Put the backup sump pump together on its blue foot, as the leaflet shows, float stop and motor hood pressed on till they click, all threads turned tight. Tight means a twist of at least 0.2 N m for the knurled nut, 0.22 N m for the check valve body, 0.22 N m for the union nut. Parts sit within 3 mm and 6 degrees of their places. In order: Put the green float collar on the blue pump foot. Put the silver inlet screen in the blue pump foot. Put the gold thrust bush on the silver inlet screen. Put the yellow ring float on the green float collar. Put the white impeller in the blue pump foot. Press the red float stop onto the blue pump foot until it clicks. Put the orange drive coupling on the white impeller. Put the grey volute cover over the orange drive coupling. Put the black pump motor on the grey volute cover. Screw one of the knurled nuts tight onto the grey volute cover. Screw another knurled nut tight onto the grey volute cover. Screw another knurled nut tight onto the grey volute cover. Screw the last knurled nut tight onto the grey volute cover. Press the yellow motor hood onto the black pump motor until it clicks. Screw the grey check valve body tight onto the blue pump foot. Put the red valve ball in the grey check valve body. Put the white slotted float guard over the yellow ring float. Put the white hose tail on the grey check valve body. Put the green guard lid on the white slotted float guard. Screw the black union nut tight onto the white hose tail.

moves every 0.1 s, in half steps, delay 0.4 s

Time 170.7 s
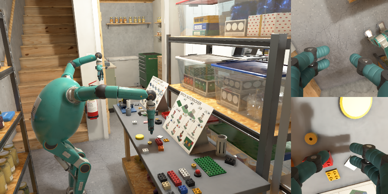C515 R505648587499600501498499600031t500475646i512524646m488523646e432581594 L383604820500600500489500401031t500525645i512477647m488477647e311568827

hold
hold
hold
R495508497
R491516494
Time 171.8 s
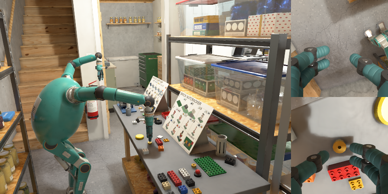C515 R502653575500600500498500600031t500475646i512524646m488523646e431583593 L383604820500600500489500401031t500525645i512477647m488477647e311568827

R500506500
R500502500
hold
hold
Rt500505500i500495500m500495500
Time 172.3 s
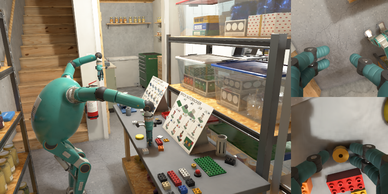C515 R502660574501600500498500600031t500475646i512524646m488523646e431585593 L383604820500600500489500401031t500525645i512477647m488477647e311568827

hold
Rt500505500
Rt500505500i500495500m500495500
Rt500505500i500495500m500495500
Rt500505500m500495500
Rt500501500i500499500m500499500
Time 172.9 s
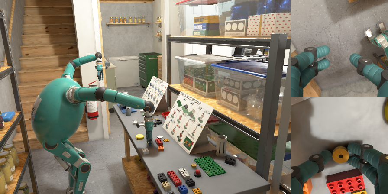C515 R502660574501600500498500600023t500479646i512520646m488520646e431585593 L383604820500600500489500401031t500525645i512477647m488477647e311568827

Rt500505498i500497499m500498499
Rt500508497i500495498m500495498
Rt500509496i500493497m500494497
R500492500
R500476500t500509497i500493498m500493498
R500462516
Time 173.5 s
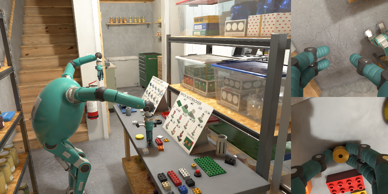C515 R502660574501600500498500600018t500482646i512517647m488517647e431585593 L383604820500600500489500401031t500525645i512477647m488477647e311568827

R503460546500502500500
R501464577500508502500
R500466597500518502500
R496468606502524500500
R493470608502526500500
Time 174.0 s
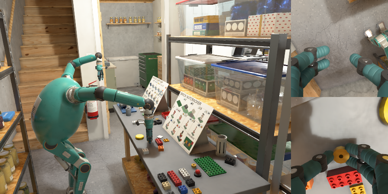C515 R502656576501600500498500600016t500484645i512517646m488516646e430583592 L383604820500600500489500401031t500525645i512477647m488477647e311568827

R495468608500526502500
R495468608500526502500
R495470608502526500500
R495470608502528500500
R496470606501528502500
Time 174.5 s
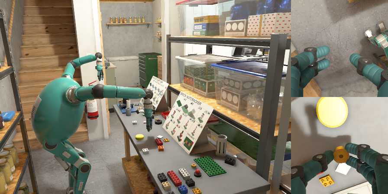C515 R502647601501600500514500599015t500484645i512517647m488516647e428580591 L383604820500600500489500401031t500525645i512477647m488477647e311568827

R495468608500526502500e533490539
R495470608500526500500
R495468608502526500500
R492472605501526502500
R487472608500526500500
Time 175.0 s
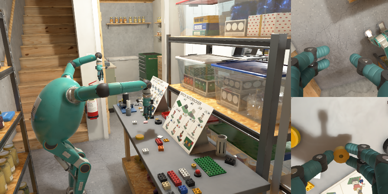C515 R500638631500600500539500592015t500484645i512517647m488516647e434580597 L383604820500600500489500401031t500525645i512477647m488477647e311568827

R482478605500526500500
R475480605500526500500e526488554
R467484605500526502500e524482560
R463486606500526500500
R463488604502528500500
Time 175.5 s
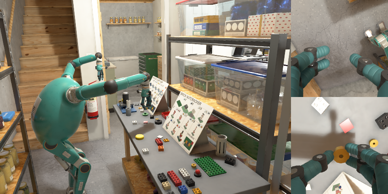C515 R498630660500600500560500580015t500484645i512517647m488516647e443577610 L383604820500600500489500401031t500525645i512477647m488477647e311568827

R463488604502528500500
R463488604500526500500
R461486604500526500500
R461486604500526500500e508484582
R463488604500526500500e503482587
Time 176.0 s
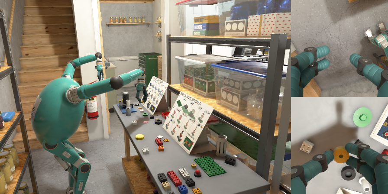C515 R489626689500600500578500563015t500484645i512517647m488516647e450574626 L383604820500600500489500401031t500525645i512477647m488477647e311568827

R463486604502526500500e498486588
R463488604502526500500
R463488604500526500500
R463486604500526498500
R463488604500526498500
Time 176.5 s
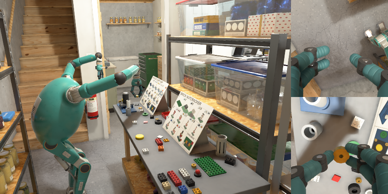C515 R479622718500600500591500542015t500484645i512517647m488516647e453571649 L383604820500600500489500401031t500525645i512477647m488477647e311567827

R463488604500526500500e461494604
R463492604502526500500e455498606
R463504604502526499500e447508604
R467532589500526498500
R478568563500526498500
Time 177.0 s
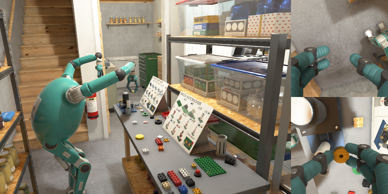C515 R468619746500600500598500518015t500484645i512517647m488516647e448570675 L383604820500600500489500401031t500525645i512477647m488477647e311568827

R489588534500522498500
R497586512502514500500
R500570502502506500500
R500550500
R500528500
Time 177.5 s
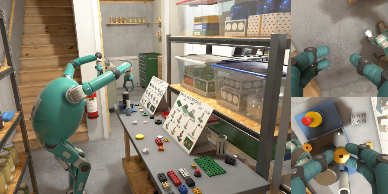C515 R459626771500600500600500493015t500484645i512517647m488516647e436575700 L382604820500600500489500401031t500525645i512477647m488477647e311568827

hold
R500502500
R500500500
hold
R500502498498500500500
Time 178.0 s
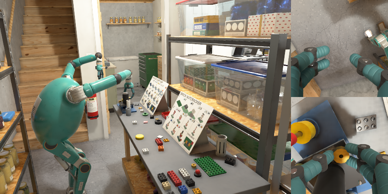C515 R459642773500600501599500486015t500484645i512517647m488516647e438583701 L383604820500600500489500401031t500525645i512477647m488477647e311568827

R499506498497500497500
R497510497497500497500
R497510497497500497500
R500510500
R500510500
R500510500
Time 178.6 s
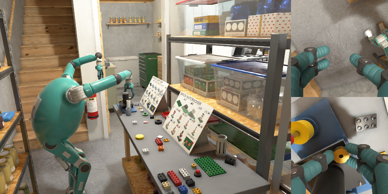C515 R458643772501600499599499486015t500484645i512517647m488516647e438583701 L383604820500600500489500401031t500525645i512477647m488477647e311568827

R500508500
R500508500
hold
R500500500
hold
